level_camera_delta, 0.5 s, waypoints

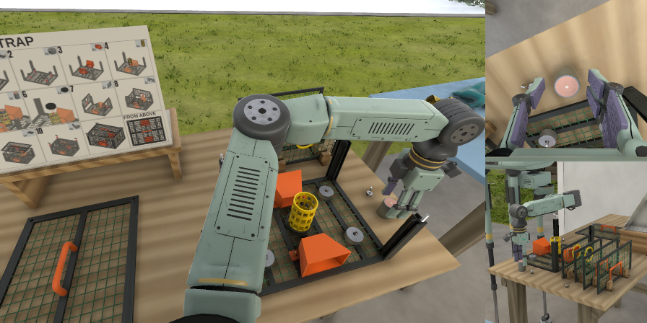R 390 493 363, 0 100 0, -11 0 -99, 62. Base. Head -24 44. Camera 549, 0 69 72, 100 0 0

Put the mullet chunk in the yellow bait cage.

R500500500500500500460 E499500
